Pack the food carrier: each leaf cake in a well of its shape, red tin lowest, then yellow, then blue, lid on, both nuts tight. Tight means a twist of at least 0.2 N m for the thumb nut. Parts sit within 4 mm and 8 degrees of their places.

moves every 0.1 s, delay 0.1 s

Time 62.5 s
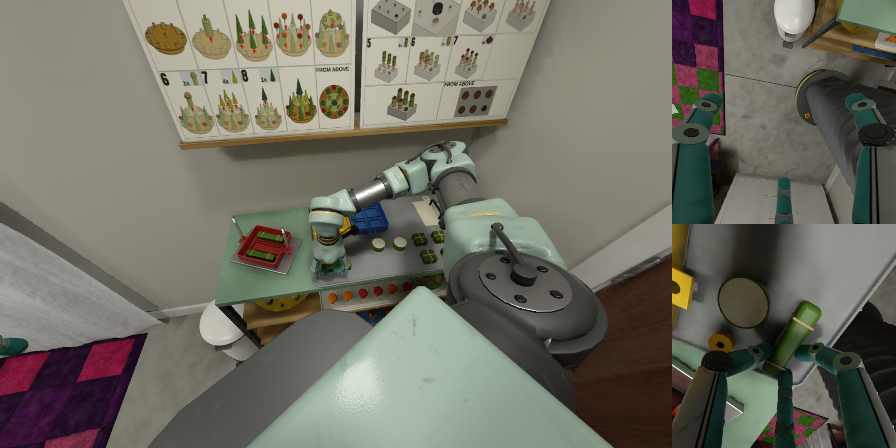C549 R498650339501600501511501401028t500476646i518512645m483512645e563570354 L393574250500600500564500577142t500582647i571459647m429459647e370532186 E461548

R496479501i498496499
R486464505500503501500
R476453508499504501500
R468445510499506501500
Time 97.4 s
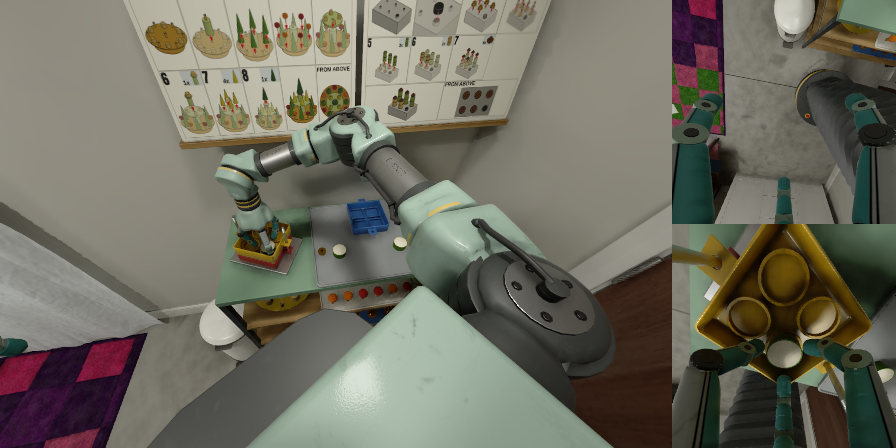C549 R450633351505600494600495501050t500467646i529516646m472516646e514552353 L393574250500600500564500577142t500582647i571459647m429459647e370532186 E461548

R502480499
hold
hold
hold
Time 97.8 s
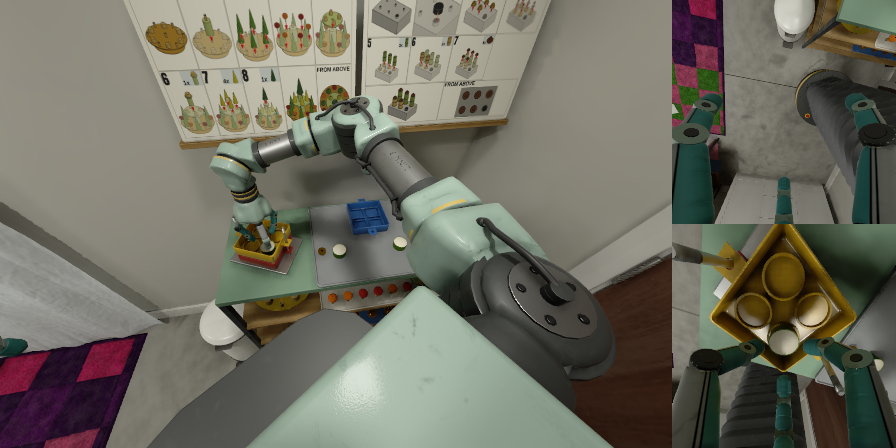C549 R450627351505600494600495501050t500467646i529516647m472516646e515548354 L393574250500600500564500577142t500582647i571459647m429459647e370532186 E461548

R501499500
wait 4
R505489500500499501500m499501500
R510478501
R522464502501497501500i500501500
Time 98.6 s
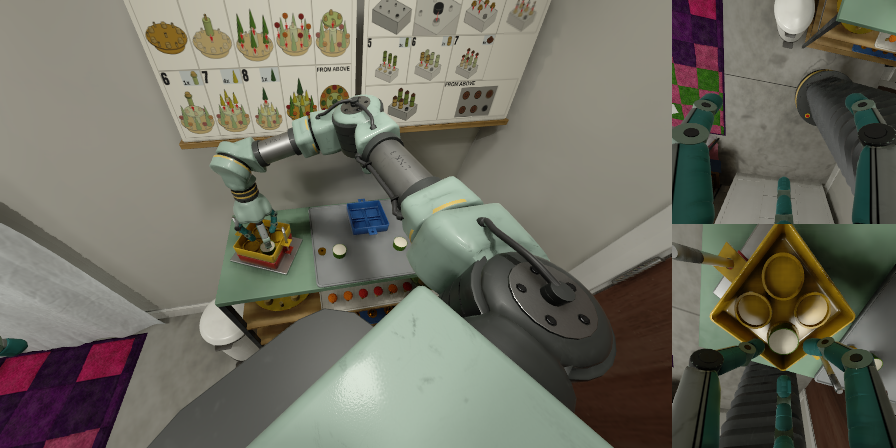C549 R451626351505600494600495502051t500467646i529516647m471517646e515548354 L393574250500600500564500577142t500582647i571459647m429459647e370532186 E461548

R534459502501496501500
R550466504501494502500
R561480505501492502500
R566499505502491502500
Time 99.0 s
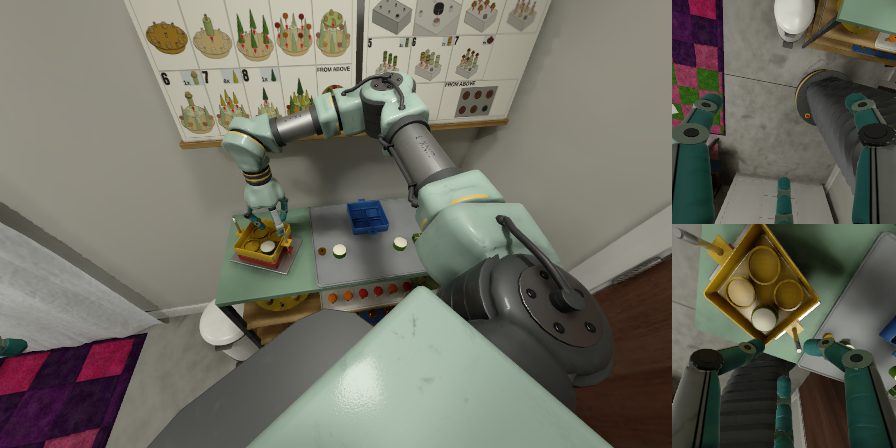C549 R463614352503600495600497507051t500467646i529517647m471517646e527539356 L393574250500600500564500577142t500582647i571459647m429459647e370532186 E461548

R565515505502491502500
R561529504501492501500
R556538504501493501500
R552542503501493501500
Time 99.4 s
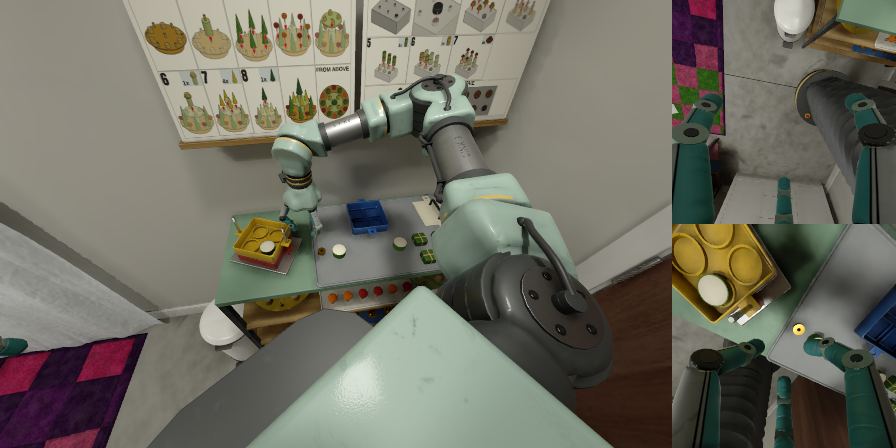C549 R484620354501600498599499517051t500467646i529517647m471517646e549540357 L393574250500600500564500577142t500582647i571459647m429459647e370532186 E461548

R548541503501494501500
R541535502501495501500
R534528502501496501500
R524519501501497501500
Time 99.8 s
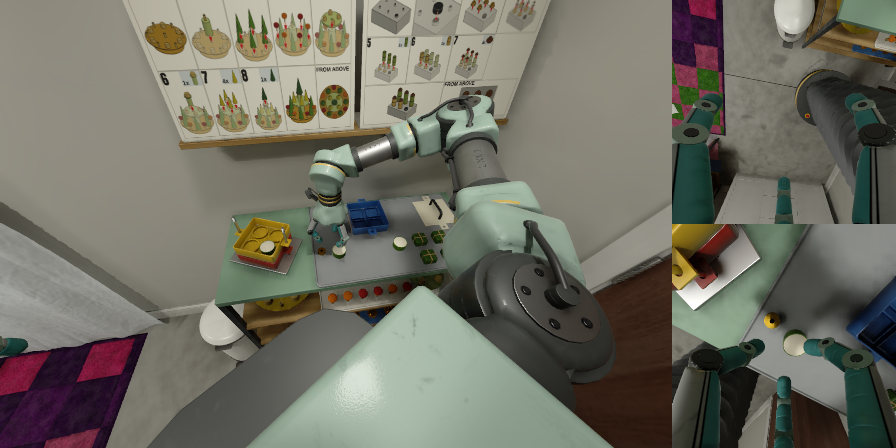C549 R500634356500600499597500524051t500467646i529517647m471517646e565548355 L393574250500600500564500577142t500582647i571459647m429459647e370532186 E461548

R516512501
R508506499501498500500
hold
hold
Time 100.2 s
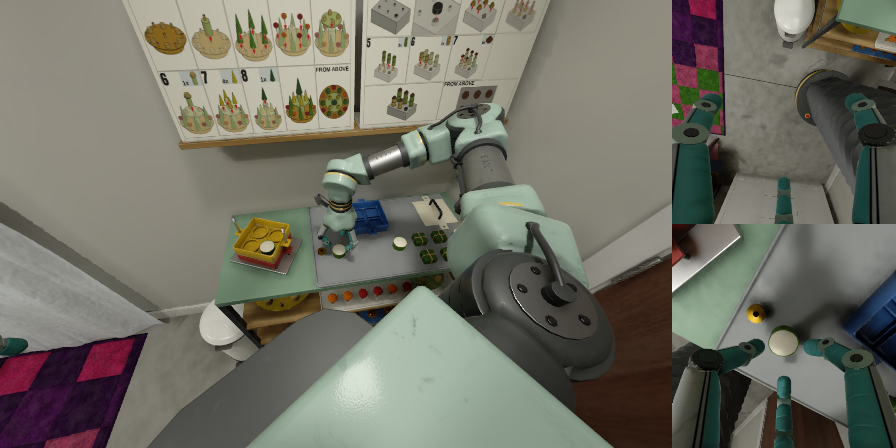C549 R505638356499600500596501527051t500467646i529517647m471517646e570551354 L393574250500600500564500577142t500582647i571459647m429459647e370532186 E461548

hold
hold
hold
R500498500
R499498499
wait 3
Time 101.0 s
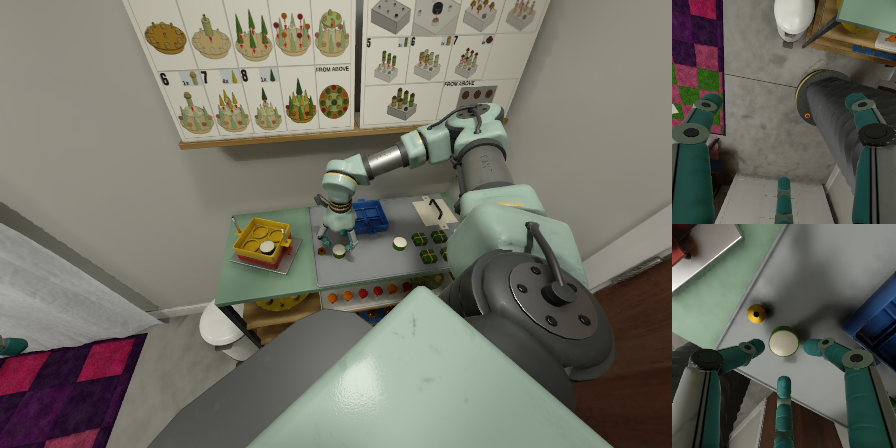C549 R505638356500600500596500527051t500467646i529517647m471517646e570551354 L393574250500600500564500577142t500582647i571459647m429459647e370532186 E461548

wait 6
R501505499
R501512499
R501520499
R501523499
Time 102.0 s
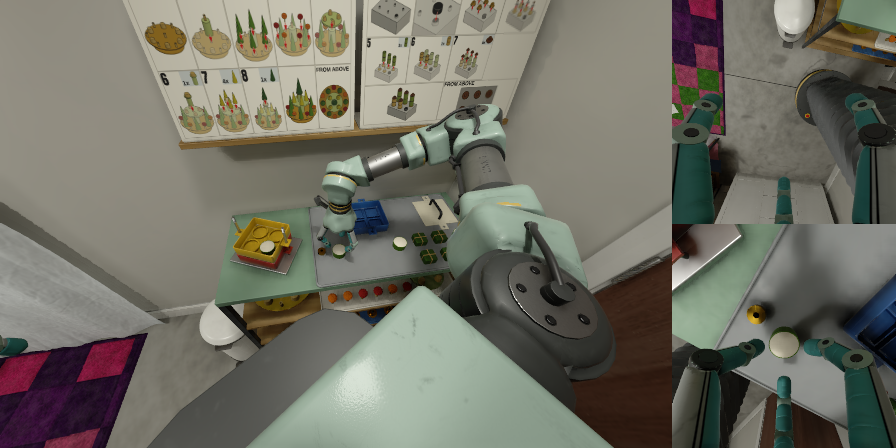C549 R505640356500600500596500527051t500467646i529517647m471517646e570552354 L393574250500600500564500577142t500582647i571459647m429459647e370532186 E461548

R501520499
R501515500
hold
R500502499
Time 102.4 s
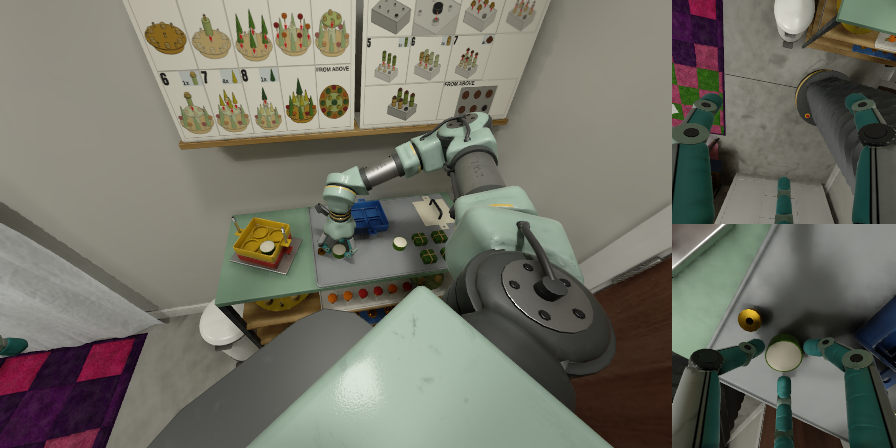C549 R505648356500600500596500527051t500467646i529517647m471517646e568556354 L393574250500600500564500577142t500582647i571459647m429459647e370532186 E461548

hold
Rt500504500i497498500m503498500
Rt500505500i496497500m508495500
Rm505497500
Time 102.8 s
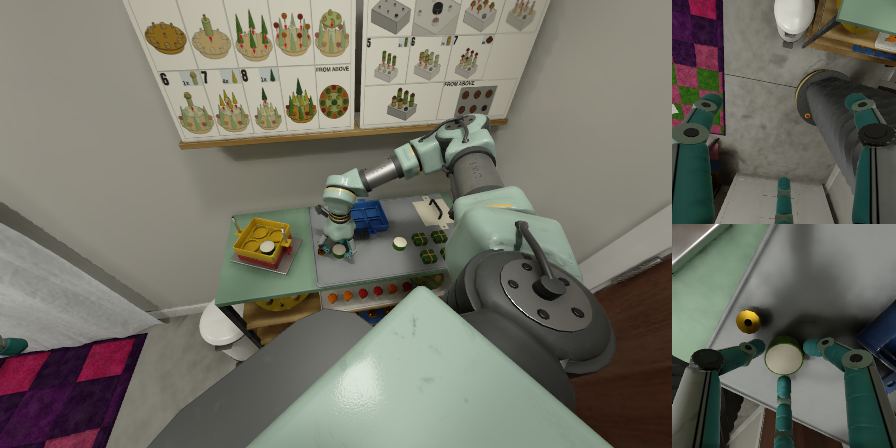C549 R505648356500600500596500527048t500468646i528517647m472516646e568556354 L393574250500600500564500577142t500582647i571459647m429459647e370532186 E461548

Rt500505500i496497500m504498500
Rt500501500i498499500m501499500
Rt500504499i494497498m506496498
Rt500507497i490494496m510494496
Rt500509496i489493495m512493495
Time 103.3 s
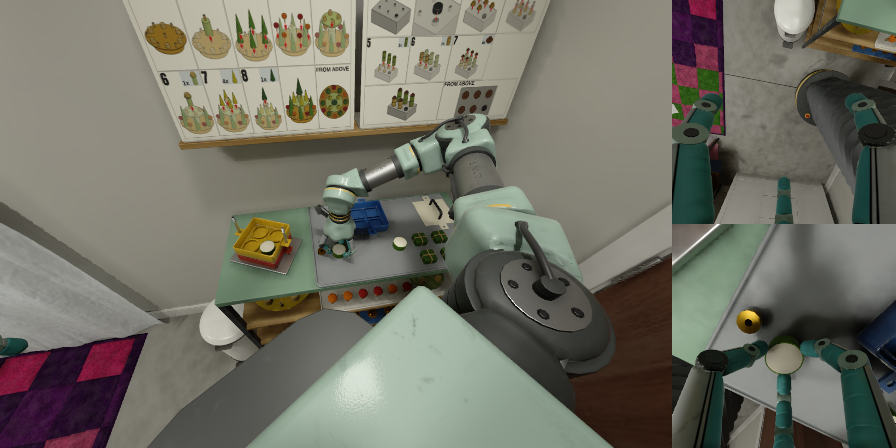C549 R505648356500600500596500527042t500471647i525515647m475514647e568556354 L393574250500600500564500577142t500582647i571459647m429459647e370532186 E461548

Ri489494496
Rt500508497
Rm510494496
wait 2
R498490500
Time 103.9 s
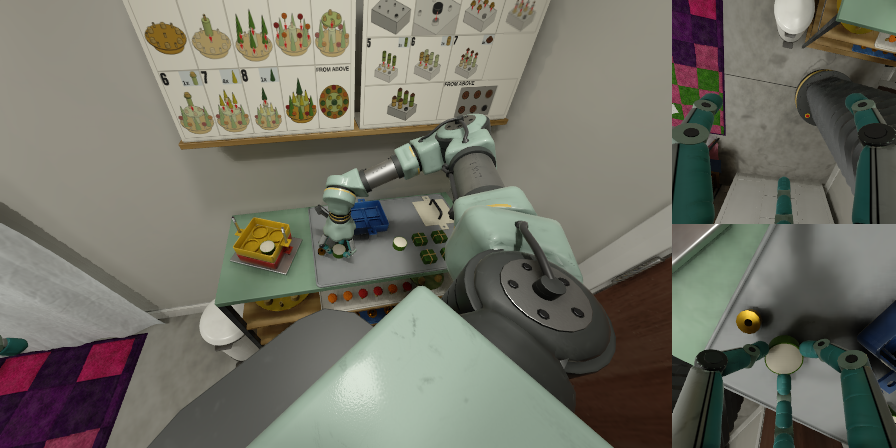C549 R505648356500600500596500527040t500472646i525514646m476514646e568556354 L393574250500600500564500577142t500582647i571459647m429459647e370532186 E461548

R493480501500498500500
R479467503501493501500e484482505
R465459505502488501500e471476507
R453454507503484501500
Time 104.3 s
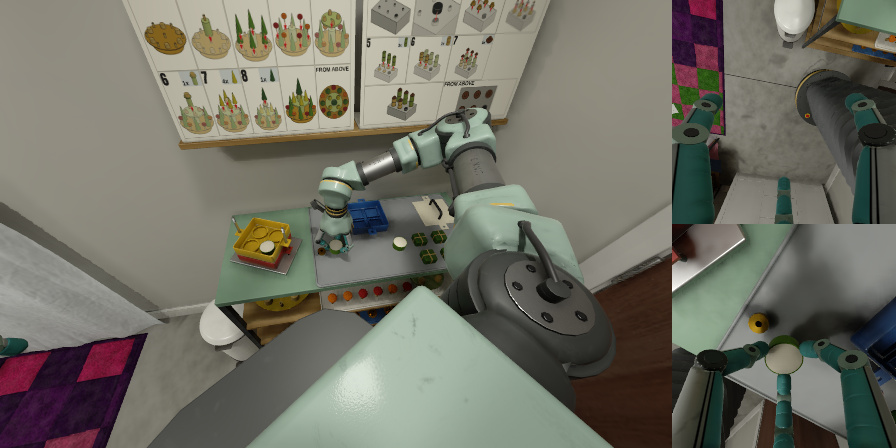C549 R501642357499600501595501532040t500472646i525514646m476514646e566554355 L393574250500600500564500577142t500582647i571459647m429459647e369532186 E461548

R449453508503482501500
R448451508504482501500
R449451508504482501500
R450452508504483501500
